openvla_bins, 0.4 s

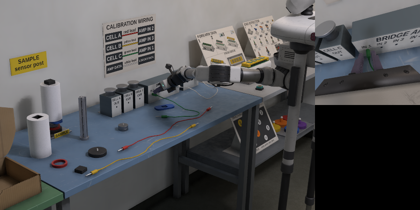R 0 -76 2648, -62 37 69, 65 -26 72, 24. Base. Camera 1759, 0 -94 -34

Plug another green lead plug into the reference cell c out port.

152 126 75 130 110 123 75 128 128 128
